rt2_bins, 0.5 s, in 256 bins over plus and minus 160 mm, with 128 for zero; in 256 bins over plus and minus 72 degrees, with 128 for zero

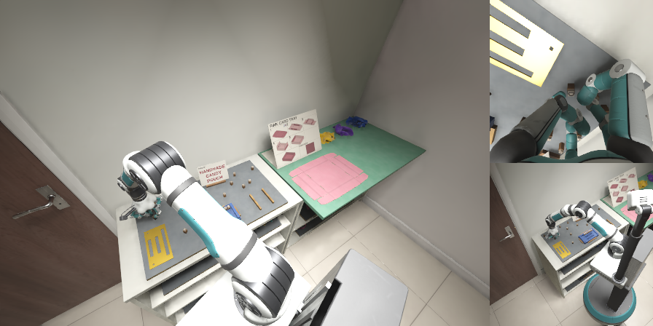R 672 88 52, -1 0 -100, 78 -62 0, 33, tips 0 28 100, 25 -8 109, 11 15 147, -16 22 108, -17 -6 147. Base. Camera 2 128 854, 51 -53 -67, -72 -69 0

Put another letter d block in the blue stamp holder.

0 128 128 123 128 128 128 201 128 128 128 128 128 128 128 128 128 128 128 128 128 128 128 128 128 128
